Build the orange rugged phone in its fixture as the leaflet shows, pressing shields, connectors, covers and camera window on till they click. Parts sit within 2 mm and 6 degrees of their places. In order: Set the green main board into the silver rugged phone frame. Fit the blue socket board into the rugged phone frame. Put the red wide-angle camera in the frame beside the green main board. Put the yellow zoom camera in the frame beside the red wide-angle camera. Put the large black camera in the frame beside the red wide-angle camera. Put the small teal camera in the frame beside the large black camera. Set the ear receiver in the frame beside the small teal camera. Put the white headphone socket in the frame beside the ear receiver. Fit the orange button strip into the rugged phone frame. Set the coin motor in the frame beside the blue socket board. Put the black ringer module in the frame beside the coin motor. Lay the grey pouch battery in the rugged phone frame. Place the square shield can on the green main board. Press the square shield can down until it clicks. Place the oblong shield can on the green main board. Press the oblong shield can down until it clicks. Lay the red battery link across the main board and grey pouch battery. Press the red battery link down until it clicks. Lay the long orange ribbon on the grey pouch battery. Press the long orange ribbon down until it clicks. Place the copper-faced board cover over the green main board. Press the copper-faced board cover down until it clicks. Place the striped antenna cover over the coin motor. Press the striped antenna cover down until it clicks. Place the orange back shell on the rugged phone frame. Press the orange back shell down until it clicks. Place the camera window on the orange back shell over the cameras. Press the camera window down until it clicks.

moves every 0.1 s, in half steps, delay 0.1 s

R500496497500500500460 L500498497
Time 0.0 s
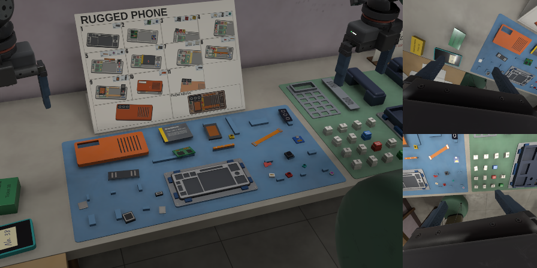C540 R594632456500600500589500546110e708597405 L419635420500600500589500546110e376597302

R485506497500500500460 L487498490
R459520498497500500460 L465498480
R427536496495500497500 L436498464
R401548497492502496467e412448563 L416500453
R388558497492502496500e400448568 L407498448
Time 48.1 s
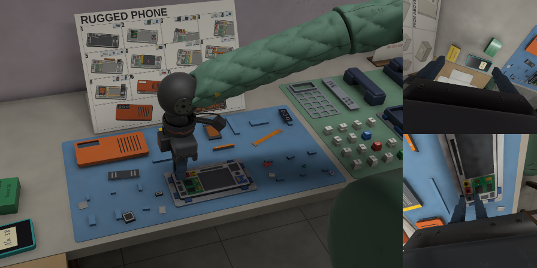C540 R500684433501600500533500406020e619589446 L379635399500600500589500546110e369603275

R603474518500480500500e599506490
R620482522498476501500e616510483
R624492524498474501500
R624494524500474500500
R623498522502474499500e618528469
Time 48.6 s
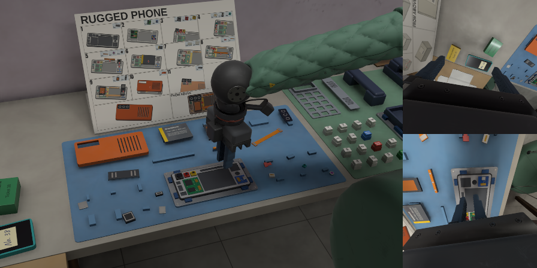C540 R529680439500600500552500415017e652592441 L380635398500600500589500546110e369603274

R623498522500476500500e614528462
R623498522499476498500e615530456
R624502524499476498500e611538452
R623512522500474500500e609542446
R610520520500478500500
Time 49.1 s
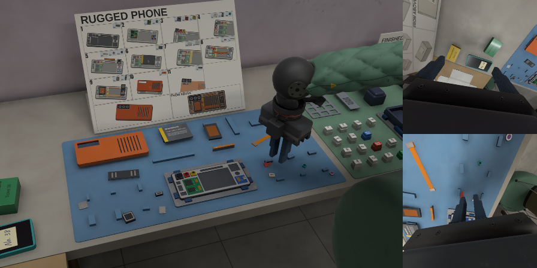C540 R561681445499600500570500429017e684600427 L380635399500600500589500546110e369603274

R582526515502484499500
R549524509500490497500
R521518503
R503510500
hold
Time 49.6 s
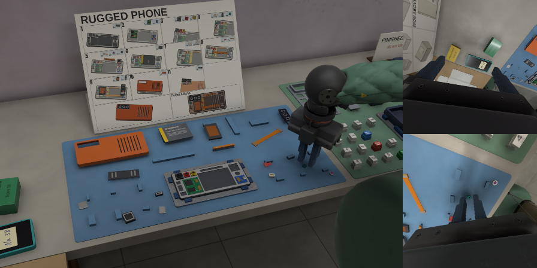C540 R573687447500600500576500435017e694607421 L380635399500600500589500546110e369603275

hold
hold
R502496499
hold
R499496498
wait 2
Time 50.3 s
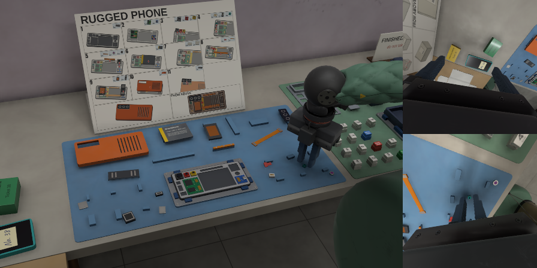C540 R573687447500600500576500435017e694606421 L380635399500600500589500546110e369603275

hold
R500506497501498502500
R497514497
R497514497500498500500
R500508497
hold
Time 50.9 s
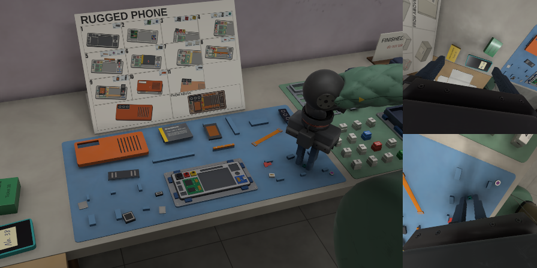C540 R572690447500600500577500436017e693607421 L380635399500600500589500546110e369603275

hold
R502496499500500500490
hold
hold
hold
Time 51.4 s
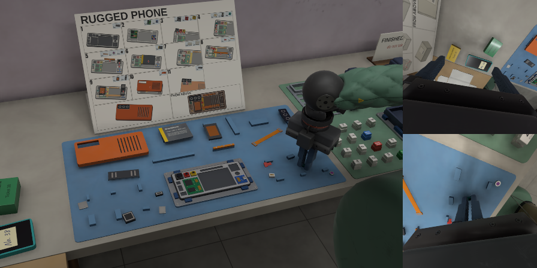C540 R572690446500600500577500436008e693607421 L380635399500600500589500546110e369603275

hold
R499500498
hold
hold
R502500499
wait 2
R502490499
R497480497500498500500
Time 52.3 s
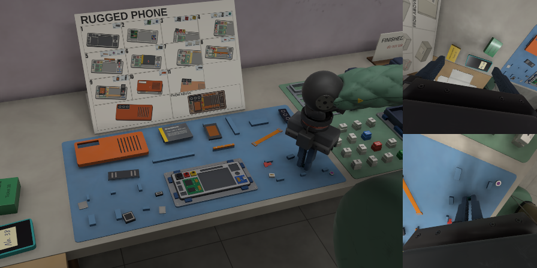C540 R572690446500600500577500436008e693607421 L380635399500600500589500546110e369603275

R474466491500490500500e467478520
R445458484500478500500e443462535
R413456477502466499500e410452552
R392464470500460497500e385454562
R381478467500454497500e366458565
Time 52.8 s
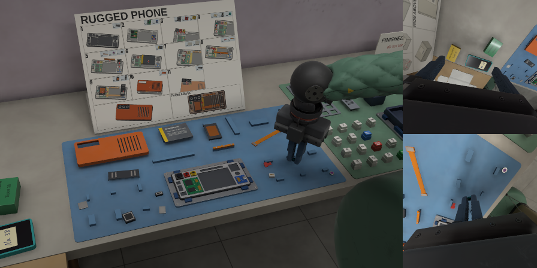C540 R559681443501600501587499451008e678598430 L380635399500600500589500546110e369603275

R381490467500454497500e363468560
R381496467500454497500e360476554
R382498465500454497500e359482547
R381498467500454497500e356486540
R382498468499454498500e358496533
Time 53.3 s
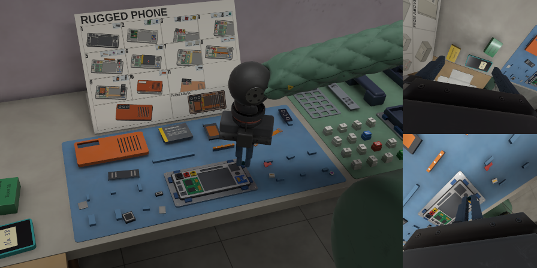C540 R527680435504600501599496490008e643590443 L379635399500600500589500546110e369603275

R381506467497454497500e357504528
R385514468497456497500e359510521
R411522475499466498500
R439522483500474500500
R471520490
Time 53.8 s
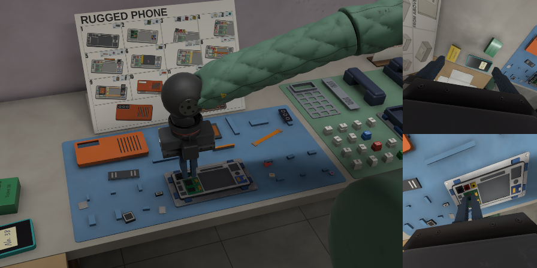C540 R499684428507600502596493527008e614592448 L379635399500600500589500546110e369603275

R493512498
R503506500
hold
hold
hold
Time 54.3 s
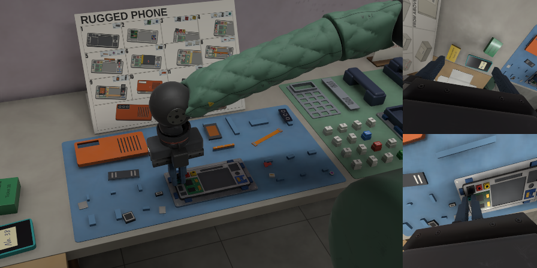C540 R497687427507600502595493530008e612593448 L379635398500600500589500546110e369603274

hold
hold
R504498499
hold
R504498499
hold
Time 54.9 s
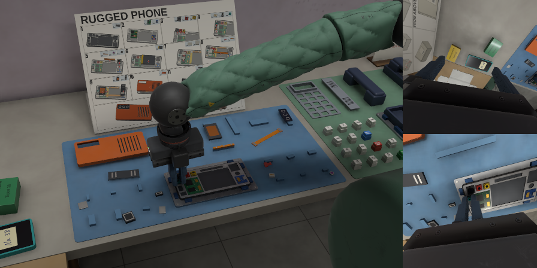C540 R497687427507600502595493530008e612593448 L379635399500600500589500546110e369603274

hold
hold
R503498500500498500500
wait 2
R502500499
hold
R502500499
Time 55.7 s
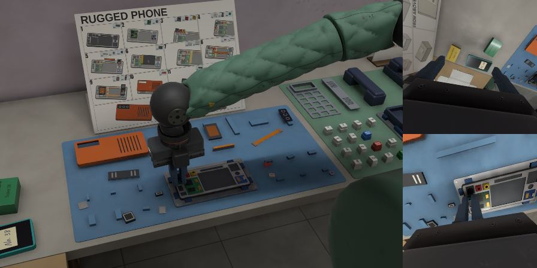C540 R497687427507600502595493531008e612593448 L379635399500600500589500546110e369603274

hold
hold
R503498500
hold
hold
R502498499
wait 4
R502498499
hold
hold
hold
R502498499500500500504
hold
hold
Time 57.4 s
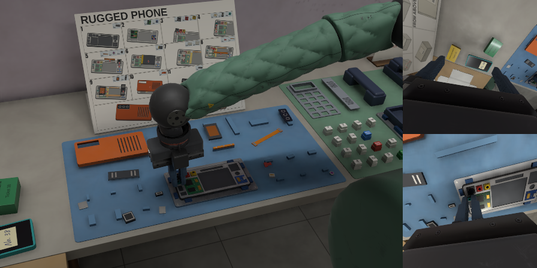C540 R497687427507600502595493531011e612593448 L379635399500600500589500546110e369603275

hold
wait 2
R502488499
R500478497501504502500
R496476495501520502500
R492480494501538502505e486492499
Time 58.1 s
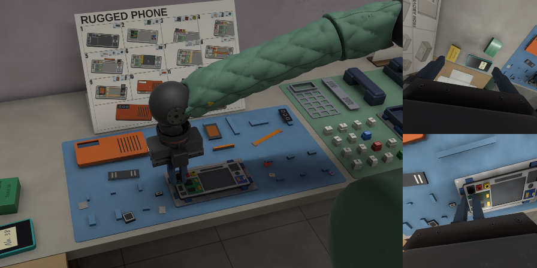C540 R496685427506600502596493528012e612592448 L379635399500600500589500546110e369603274

R488484492501560504500e479490497
R485486489502576506500e478486495
R484492487504584505500e473488496
R483496486504584505500e472494497
R481498487502584506500e476498499
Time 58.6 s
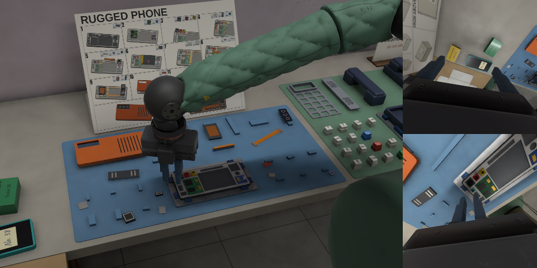C540 R492682425504600501595496468017e608587446 L379635399500600500589500546110e369603274

R483498488502584506500e475494498
R483500488501586504500e472492497
R484506487499584506500e471494496
R488514489498566504500
R494516492500544503500
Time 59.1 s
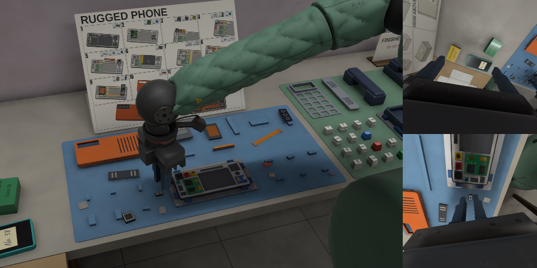C540 R487684422500600500548500412017e603584445 L379635399500600500589500546110e369603275

R496516495500524500500
R500512497500508500500
R502506499
hold
hold
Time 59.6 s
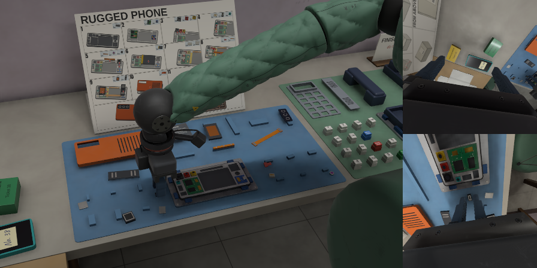C540 R486687421500600500534500406017e601585445 L379635399500600500589500546110e369603275

R503504500
R503510500
R502512499
R500506500
hold
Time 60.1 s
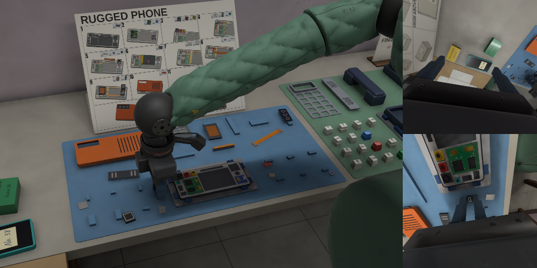C540 R486690421500600500534500406017e601586446 L379635399500600500589500546110e369603275

hold
R503496497500500500491
hold
R503498500
hold
R503498500501500502497
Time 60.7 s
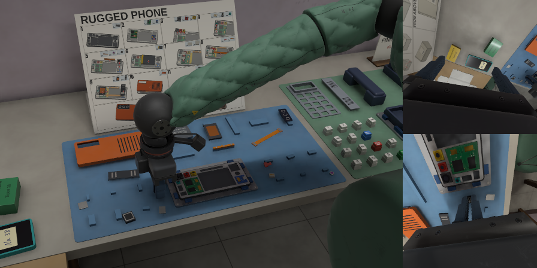C540 R486690421500600500534500406009e601586446 L379635399500600500589500546110e369603275

hold
hold
R502498499
R502500499
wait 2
R502492499
R503482497500498500500
R507468499499482498500
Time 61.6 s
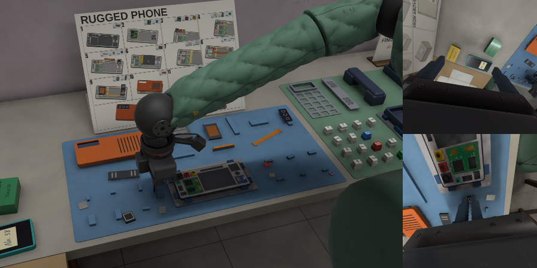C540 R486689421500600500534500406008e601586446 L379635399500600500589500546110e369603275

R513462503499462498500
R518466503500440497500e513502503
R524476504500424497500e513506503
R524484504499416496500e512514505
R525492505499416496500e512524508
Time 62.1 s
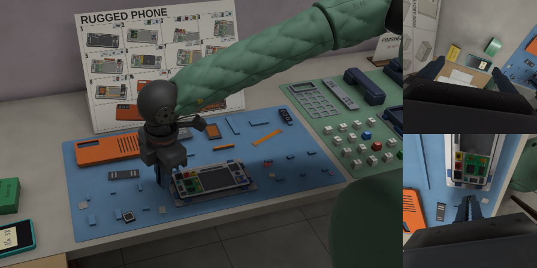C540 R490682422502600501574499432008e607585446 L379635399500600500589500546110e369603275

R524498504499416496500e509524508
R524500504498416494500e509524508
R525502505496414495500e509528508
R524504504496418495500e509526508
R520510502497434497500e504526507
